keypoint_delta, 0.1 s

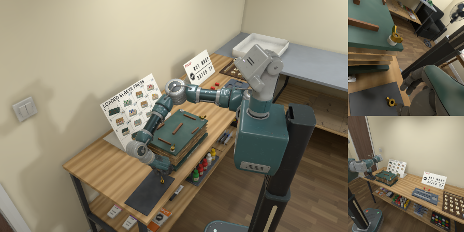R -60 985 826, 0 100 1, 98 0 21, 25, tips 15 27 124, 24 67 126, 6 67 125, -10 40 66, -22 39 59. Base. Camera 1062, 0 61 79, 100 0 0

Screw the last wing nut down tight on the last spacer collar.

R500526500505499500496500499t500500500i500500500m500499500r500500500l500500500 B500500500
